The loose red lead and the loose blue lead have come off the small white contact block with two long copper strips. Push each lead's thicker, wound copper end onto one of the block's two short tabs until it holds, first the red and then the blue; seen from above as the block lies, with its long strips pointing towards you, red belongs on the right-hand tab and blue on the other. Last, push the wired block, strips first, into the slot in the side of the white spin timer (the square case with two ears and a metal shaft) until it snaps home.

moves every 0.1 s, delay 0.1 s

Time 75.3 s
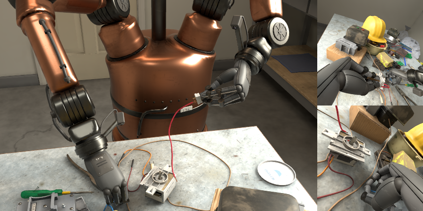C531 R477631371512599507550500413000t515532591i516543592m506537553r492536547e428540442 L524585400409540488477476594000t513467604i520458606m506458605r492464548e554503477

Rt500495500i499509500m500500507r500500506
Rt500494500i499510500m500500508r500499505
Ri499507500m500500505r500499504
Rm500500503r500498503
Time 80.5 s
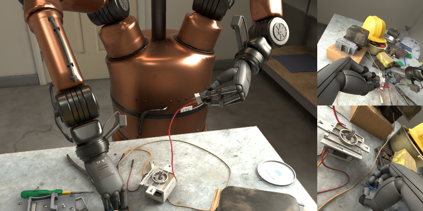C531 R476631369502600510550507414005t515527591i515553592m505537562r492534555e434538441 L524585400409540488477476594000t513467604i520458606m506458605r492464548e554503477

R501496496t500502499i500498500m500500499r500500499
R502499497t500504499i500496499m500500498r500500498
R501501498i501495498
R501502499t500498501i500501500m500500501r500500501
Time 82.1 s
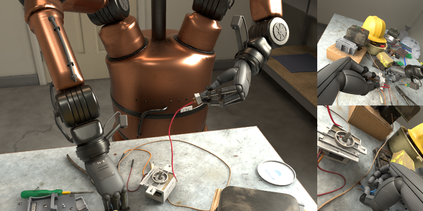C531 R477630368502600510549507413002t515529590i515551591m505537562r492534555e435538441 L524585400409540488477476594000t513467604i520458606m506458605r492464548e554503477

R505500505500507500500
R505501505500507500500
R503502504500504500500
R500503501
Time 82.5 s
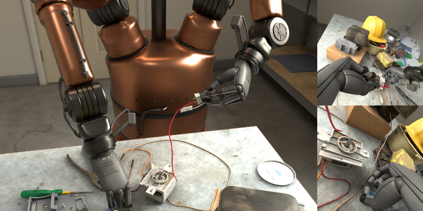C531 R479630369503600509541507409002t515528590i515551591m505537562r492534555e441533441 L524585400409540488477476594000t513467604i520458606m506458605r492464548e554503477

R499504500
R500503500
hold
hold
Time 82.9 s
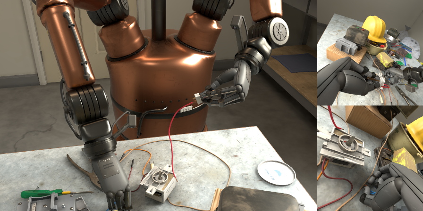C531 R478631369503600509541507409002t515528590i515551591m505537562r492534555e441534440 L524585400409540488477476594000t513467604i520458606m506458605r492464548e554503477

hold
Rt500505500i500496500
hold
Ri500495500
Rt500503500i501495500
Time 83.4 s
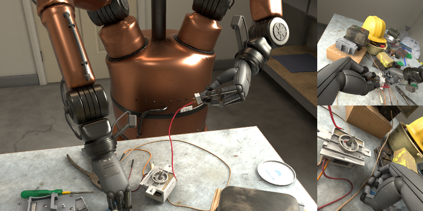C531 R478631369503600509541507409000t515531590i515548592m505537562r492534555e441534440 L524585400409540488477476594000t513467604i520458606m506458605r492464548e554503477

Rt500503500i501495500
Rt500499500i500499500
Rt500502498i500497498r500500499
Rt501504497i501496497m500500497r500500498
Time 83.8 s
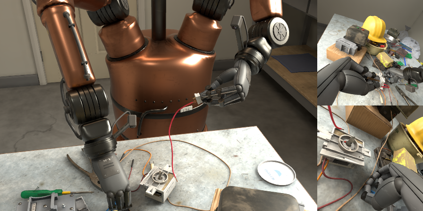C531 R478631369503600509541507409000t515533591i516545592m505537562r492534555e441534440 L524585400409540488477476594000t513467604i520458606m506458605r492464548e554503477

hold
Rt501505498i501495498r500500497
Rm500500497
Rt500506497i500494497r500500498
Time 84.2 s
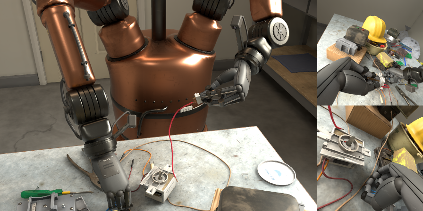C531 R478631369503600509541507409000t515533590i516544591m505537559r492534553e441534440 L524585400409540488477476594000t513467604i520458606m506458605r492464548e554503477

Rm500500497r500500498
hold
Rt501506497m500500497r500500498
hold
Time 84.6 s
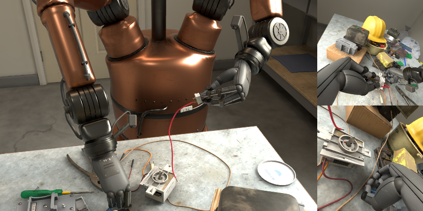C531 R479631369503600509541507409000t514533590i516544592m505537556r492534551e441534440 L524585400409540488477476594000t513467604i520458606m506458605r492464548e555503477

Rm500500498r500500498
hold
Rm500501499r500501498
R499499500
R499496500
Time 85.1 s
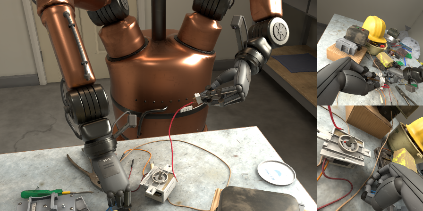C531 R479631369503600509541507409000t515533590i516544592m505537554r492534548e441534440 L524585400409540488477476594000t513467604i520458606m506458605r492464548e554503477

R499493500
R499490500m500500499r500501499
R499489500
R500489500
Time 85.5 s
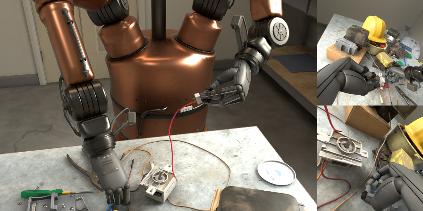C531 R478629369503600509541507409000t514533590i516544592m505538553r492535547e440533441 L524585400409540488477476594000t513467604i520458606m506458605r492464548e554504477

R500488500
R500487500
R500490500
hold
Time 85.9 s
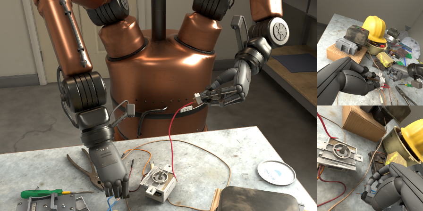C531 R478623369503600509541507409000t514533590i516544592m505538552r492536547e439529443 L524585400409540488477476594000t513467604i520458606m506458605r492464548e555503477

hold
hold
hold
R500492501500501499500
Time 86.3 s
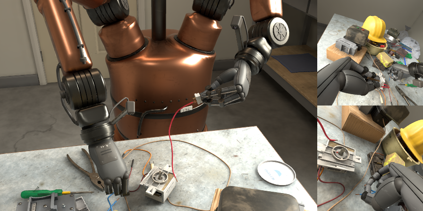C531 R478623369503600509541507409000t514533590i516544592m505538552r492536547e439529443 L524585400409540488477476594000t513467604i520458606m506458605r492464548e554503477

R500484501
R499474502501500499500
R500468504501500498500
R500461507501501497500
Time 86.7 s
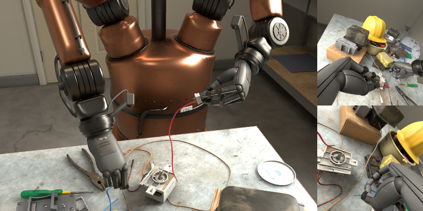C531 R478617370504599510541507409000t514533590i516544592m505538552r492536547e438526445 L524585400409540488477476594000t513467604i520458606m506458605r492464548e554504477

R501457513503502495500
R502458522505504491500
R503462530507505487500
R504465534507505485500
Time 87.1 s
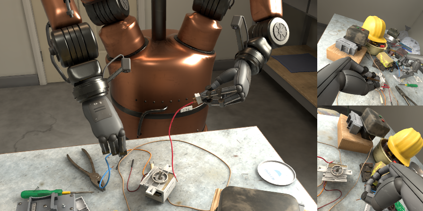C531 R479597377516598514537508408000t514533590i516544592m505538552r492536547e431515456 L524585400409540488477476594000t513467604i520458606m506458605r492464548e555504477

R505467536507506485500
R510470535508506485500
R516473534508506484500
R524478531508505485500
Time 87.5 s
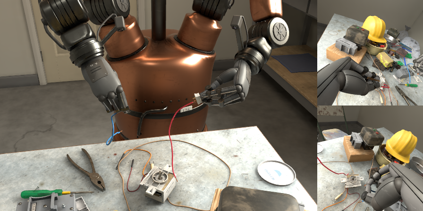C531 R482585391536591521532509406000t514533590i516544592m505538552r492536547e425509466 L524585400409540488477476594000t513467604i520458606m506458605r492464548e555504477

R531483528507505486500
R534488523506505487500
R532491520506504489500
R529493517505503491500
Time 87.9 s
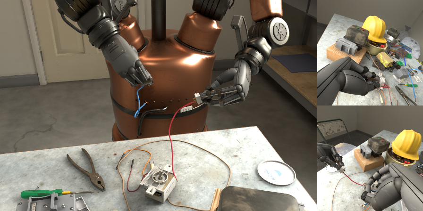C531 R495577403556579526526513404000t514533590i516544592m505538552r492536547e423505472 L524585400409540488477476594000t513467604i520458606m506458605r492464548e555504477

R526493514504503492500
R522494512503503492500
R518496510503502494500
R513497508502501496500
